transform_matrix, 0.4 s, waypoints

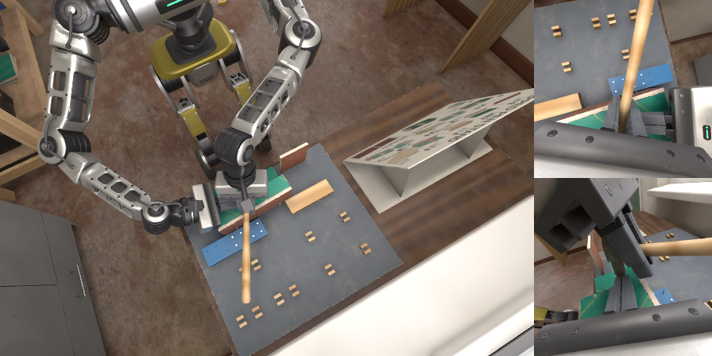R 535 -91 121, 16 91 -39, 99 -17 0, 1. L 570 -89 147, 31 -16 -94, -46 -89 0, 12. Base. Camera 754 -88 806, -33 11 -94, 47 88 -6
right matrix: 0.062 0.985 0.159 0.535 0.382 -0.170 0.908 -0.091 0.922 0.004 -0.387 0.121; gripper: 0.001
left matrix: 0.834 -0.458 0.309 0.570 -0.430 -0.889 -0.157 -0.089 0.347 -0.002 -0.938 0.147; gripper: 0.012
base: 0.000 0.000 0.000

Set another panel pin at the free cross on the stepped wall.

right matrix: 0.063 0.986 0.156 0.535 0.384 -0.168 0.908 -0.091 0.921 0.003 -0.389 0.119; gripper: 0.000
left matrix: 0.828 -0.458 0.324 0.571 -0.429 -0.889 -0.161 -0.093 0.361 -0.006 -0.932 0.161; gripper: 0.000
